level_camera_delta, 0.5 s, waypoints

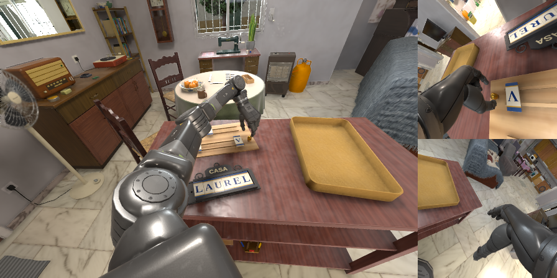R 423 152 25, 0 100 -1, 88 1 47, 96, tips 15 -12 123, 21 106 124, 4 106 125, -13 107 122, -28 104 102. L 152 462 589, 7 100 3, -53 1 85, 28, tips 15 -17 125, 15 -77 125, 7 -44 74, -10 -40 66, -21 -39 59. Base. Head 62 38. Camera 1338, -5 64 77, 100 8 0

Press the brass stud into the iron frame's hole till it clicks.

R500500500 L507500511501493500499t500500500i500500500m500500500r500500500l501501500 B500500500 E499500
